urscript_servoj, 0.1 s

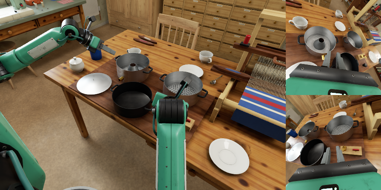R joints 17 22 -23 123 -153 71 20, 595 -120 185, 70 43 -57, 39 -90 -20, 19. L joints 29 47 -23 112 -125 63 25, 650 267 224, 66 -41 -63, -29 -91 29, 19. Torso joints 644. Base. Camera 161 -357 661, 55 48 -68, 65 -76 0
servoj([0.2984, 0.3908, -0.3985, 2.1391, -2.6631, 1.2346, 0.3528]) # right
rq_move(210) # right
servoj([0.4999, 0.8159, -0.4022, 1.9623, -2.1739, 1.1004, 0.4377]) # left
rq_move(212) # left
set_torso([0.644])
set_base([0.000, 0.000, 0.0000])

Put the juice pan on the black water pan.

servoj([0.3791, 0.2684, -0.4713, 2.0171, -2.7705, 1.2703, 0.4078]) # right
servoj([0.4947, 0.8191, -0.3974, 1.8900, -2.1846, 1.0856, 0.4328]) # left
set_base([0.000, 0.000, -0.0001])
